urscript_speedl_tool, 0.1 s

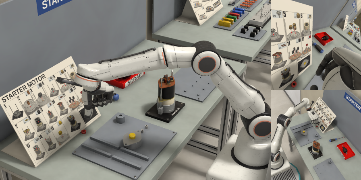R -178 989 1472, -9 100 4, 24 -2 97, 16, tips 24 40 154, 24 93 156, 9 61 106, -14 57 94, -30 55 85. Base. Camera 1109, 0 51 86, 100 0 0

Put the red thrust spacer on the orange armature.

speedl(in_tool([0.036, -0.017, 0.074, -0.02, 0.02, 0.69]), a=5)
rq_move(224)
set_thumb([0.000, 0.000, 0.000])
set_index([0.000, 0.000, 0.000])
set_middle([0.000, 0.000, 0.000])
set_ring([0.000, 0.000, 0.000])
set_little([0.000, 0.000, 0.000])
set_base([0.000, 0.000, 0.00])
